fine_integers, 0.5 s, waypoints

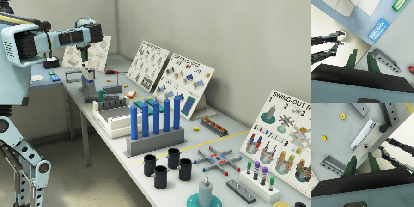R 492 -62 1015, 0 0 -100, -85 -52 0, 34. L 418 267 993, -1 1 -100, 100 1 -1, 30. Base. Camera -666 -1689 1508, 69 61 -38, 66 -75 0
49246,-6178,101532,27393,-15325,48,3444,41837,26681,99316,-21960,-22270,45,3028,0,0,0

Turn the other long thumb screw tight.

50037,-3845,101818,31316,-2070,55,3444,41847,26703,99275,-22025,-22329,-71,3028,11,-22,-1
